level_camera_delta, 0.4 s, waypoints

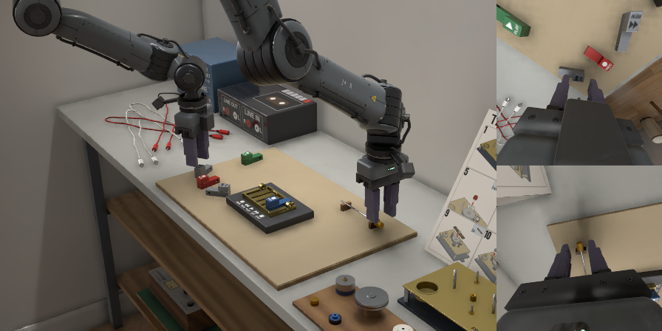R 232 751 1355, 0 100 0, -86 0 -51, 35. L -158 744 1650, 0 100 -1, -49 -1 -87, 38. Base. Camera 807, -2 42 91, 100 5 0

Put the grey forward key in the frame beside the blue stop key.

R500500500 L498503503501499500500 B500500500
